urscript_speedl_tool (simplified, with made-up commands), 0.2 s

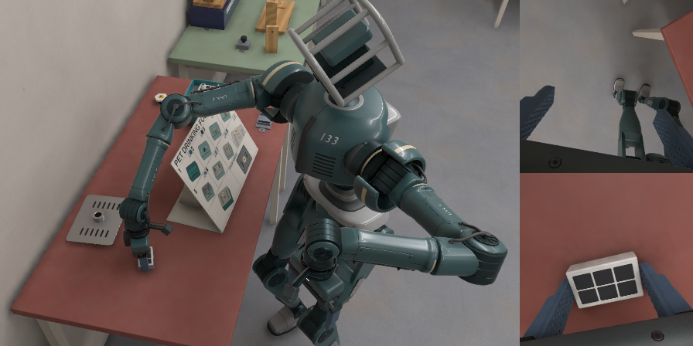R -310 1249 920, 2 100 0, 19 -1 -98, 72. L 132 927 574, 0 100 0, -58 0 82, 110. Base. Camera 1268, 2 70 72, 100 -3 0

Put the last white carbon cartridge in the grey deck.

right: speedl(in_tool([0.000, 0.000, 0.000, 0.00, 0.00, 0.00]), a=5)
right: rq_move(173)
left: speedl(in_tool([0.000, 0.000, 0.000, 0.00, 0.00, 0.00]), a=5)
left: rq_move(0)
set_base([0.000, 0.000, 0.00])
